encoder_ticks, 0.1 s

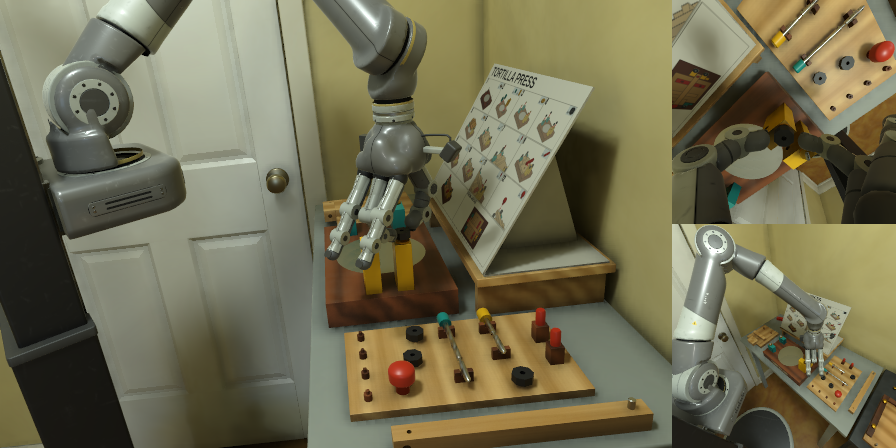R joints 2 43 -56 115 32 58 68, 389 -356 142, 0 0 -100, -98 -19 0, 34, tips 0 -30 158, 30 124 158, 0 27 160, -30 123 159. Torso joints 860. Base. Camera -100 -926 461, 51 78 -36, 81 -58 -11
2072,2534,1408,3354,2414,2706,2822,34,0,-30,158,30,124,158,0,27,160,-30,123,159,860,0,0,2048

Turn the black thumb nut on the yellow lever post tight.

2073,2534,1408,3355,2415,2707,2823,29,0,-26,158,30,124,157,0,23,160,-30,125,157,860,0,0,2048
